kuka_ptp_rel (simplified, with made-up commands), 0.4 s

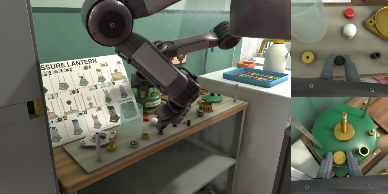R joints 45 -12 -71 50 -30 -84 -51, 545 80 88, 47 -35 -81, -59 -81 1, 26. L joints 46 58 -128 120 40 -52 -111, 314 183 44, 58 -8 -81, -14 -99 0, 20. Torso joints 835. Base. Camera -243 740 433, 72 -61 -33, -65 -76 0

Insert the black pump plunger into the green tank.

R: PTP_REL {A1 2.17, A2 9.83, A3 -7.05, A4 13.52, A5 -6.20, A6 9.69, A7 -4.45}
R: GRIP(41.0)
L: PTP_REL {A1 -0.05, A2 -0.08, A3 -0.11, A4 0.06, A5 0.37, A6 -0.09, A7 -0.28}
L: GRIP(14.8)
